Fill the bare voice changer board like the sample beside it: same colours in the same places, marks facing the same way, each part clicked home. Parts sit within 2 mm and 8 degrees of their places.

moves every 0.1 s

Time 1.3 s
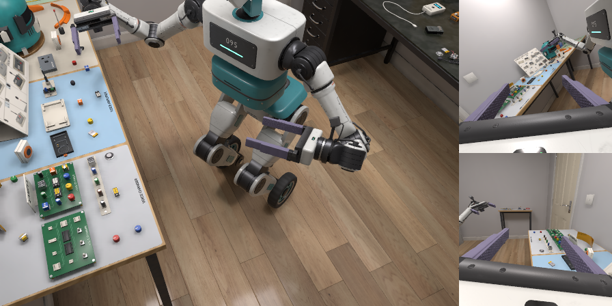C552 R391700520529507405405513472128e423747603 L520702428409507540540532586128e607745453

hold
R500498500 L500498500
R500493500e500494500 L500493500e500494500
R500487500e501487500 L500487500e500487501
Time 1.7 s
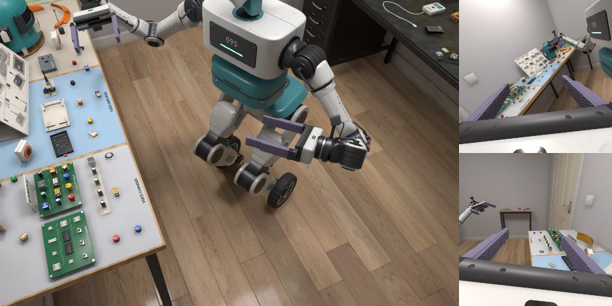C552 R391698519529507405405513472128e423745603 L520700428409507540540532586128e607744452

R500482500e501481500 L500482500e500481501
R500478500e499478500 L500478500e500478499
R500475500e498477500 L500475500e501477498
R500475500e498477501 L500475500e501478498
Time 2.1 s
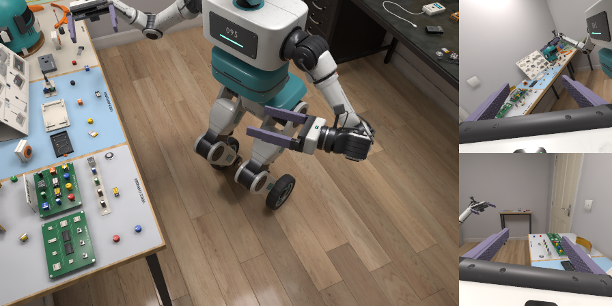C552 R391687520529507405405513472128e422736603 L520689428409507540540532586128e607735452

R500478500e499479501 L500478500e500479499
R500482500e501481500 L500482500e500481501
R500482500e501482499 L500482500e500481501
R500481500e501481500 L500481500e499481500
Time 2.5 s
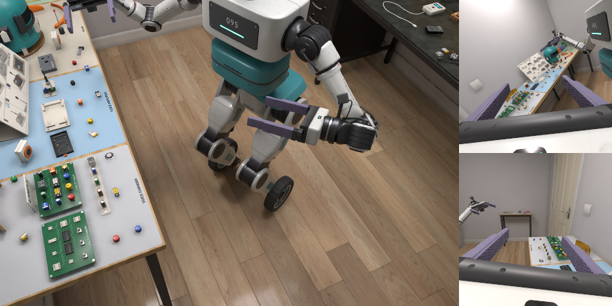C552 R391678520529507405405513472128e422727603 L520680428409507540540532586128e607726452

R500480500e500480500 L500480500e499480500
R500479500e500479500 L500479500e500480500
R500480500e500480500 L500480500e500480500
R500481500e501481500 L500481500e500481500
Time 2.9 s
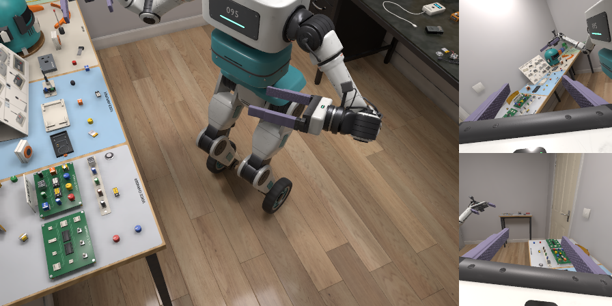C552 R391669520529507405405513472128e422718604 L520671428409507540540532586128e607717452

R500481500e501481500 L500481500e500481501
R500480500e501480500 L500480500e500480501
R500483500e502481500 L500482500e500481502
R500488500e503485499 L500488500e500485503
